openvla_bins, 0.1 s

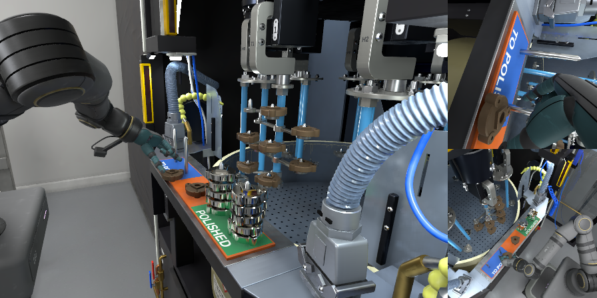R -135 36 737, 66 75 -1, 31 -27 91, 55, tips 13 -7 104, 13 84 105, 5 36 62. Base. Camera 1163, 1 -96 -29

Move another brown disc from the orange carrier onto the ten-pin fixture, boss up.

128 131 129 128 128 128 170 128 129 128 128 127 128 128 128 128 128 128 128
